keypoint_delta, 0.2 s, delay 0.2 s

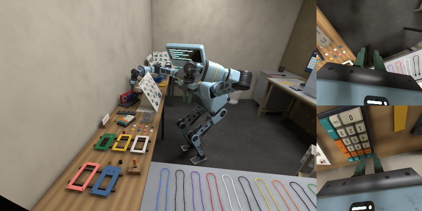R -307 596 1545, -25 97 5, -18 1 -98, 22. L 180 394 827, 1 100 1, 67 0 -74, 26. Base. Camera 645, 0 46 89, 100 1 0

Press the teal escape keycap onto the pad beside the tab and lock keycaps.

R493494502
